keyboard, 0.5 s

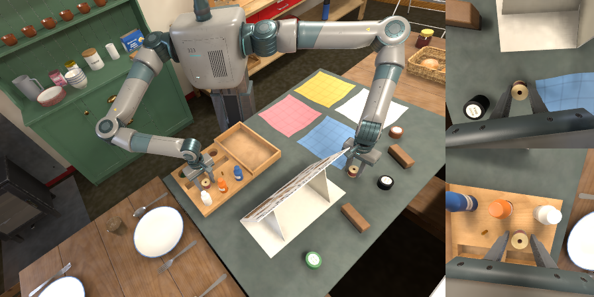R -261 942 607, 0 100 0, -80 0 -60, 58. L 391 968 610, 0 100 0, -65 0 76, 39. Base. Camera 985, -15 75 65, 98 19 0

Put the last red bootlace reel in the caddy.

R> r45 L> r53 w9 x3
